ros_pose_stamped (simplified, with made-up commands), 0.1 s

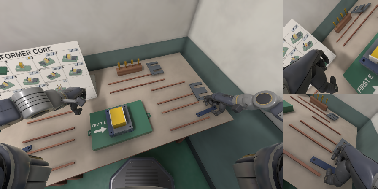R 405 -356 27, -9 18 -98, 91 41 -1, 17, tips 17 25 107, 17 69 108, 6 44 75, -10 40 66, -21 39 60. L 381 269 113, 0 -1 -100, -100 1 0, 27, tips 16 -18 107, 16 -77 108, 6 -44 74, -10 -40 66, -21 -39 60. Base. Head 0 55. Camera 104 -1 594, 57 0 -82, 0 -100 0
right_pose: {position: {x: 0.4053, y: -0.3561, z: 0.0271}, orientation: {x: -0.542, y: -0.834, z: -0.050, w: 0.089}}
right_gripper: {position: 0.0166}
right_thumb: {thumb_x: 0.0171, thumb_y: 0.0249, thumb_z: 0.1066}
right_index: {index_x: 0.0170, index_y: 0.0691, index_z: 0.1076}
right_middle: {middle_x: 0.0065, middle_y: 0.0438, middle_z: 0.0746}
right_ring: {ring_x: -0.0099, ring_y: 0.0400, ring_z: 0.0662}
right_little: {little_x: -0.0214, little_y: 0.0393, little_z: 0.0596}
left_pose: {position: {x: 0.3812, y: 0.2692, z: 0.1132}, orientation: {x: 0.705, y: -0.709, z: 0.001, w: 0.002}}
left_gripper: {position: 0.0273}
left_thumb: {thumb_x: 0.0158, thumb_y: -0.0177, thumb_z: 0.1069}
left_index: {index_x: 0.0164, index_y: -0.0765, index_z: 0.1080}
left_middle: {middle_x: 0.0063, middle_y: -0.0435, middle_z: 0.0741}
left_ring: {ring_x: -0.0098, ring_y: -0.0401, ring_z: 0.0660}
left_little: {little_x: -0.0213, little_y: -0.0389, little_z: 0.0596}
base: {forward: 0.0000, left: 0.0000, turn_left: 0.000}
head: {pan: -0.001, tilt: 0.961}

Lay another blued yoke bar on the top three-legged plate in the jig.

right_pose: {position: {x: 0.4052, y: -0.3562, z: 0.0233}, orientation: {x: -0.544, y: -0.833, z: -0.051, w: 0.089}}
right_gripper: {position: 0.0165}
right_thumb: {thumb_x: 0.0167, thumb_y: 0.0246, thumb_z: 0.1063}
right_index: {index_x: 0.0169, index_y: 0.0685, index_z: 0.1075}
right_middle: {middle_x: 0.0065, middle_y: 0.0439, middle_z: 0.0747}
right_ring: {ring_x: -0.0103, ring_y: 0.0401, ring_z: 0.0657}
right_little: {little_x: -0.0214, little_y: 0.0393, little_z: 0.0590}
left_pose: {position: {x: 0.3811, y: 0.2693, z: 0.1132}, orientation: {x: 0.705, y: -0.709, z: 0.002, w: 0.002}}
left_gripper: {position: 0.0274}
left_thumb: {thumb_x: 0.0158, thumb_y: -0.0176, thumb_z: 0.1069}
left_index: {index_x: 0.0164, index_y: -0.0767, index_z: 0.1080}
left_middle: {middle_x: 0.0063, middle_y: -0.0435, middle_z: 0.0742}
left_ring: {ring_x: -0.0099, ring_y: -0.0401, ring_z: 0.0661}
left_little: {little_x: -0.0210, little_y: -0.0389, little_z: 0.0597}
base: {forward: 0.0000, left: 0.0002, turn_left: 0.000}
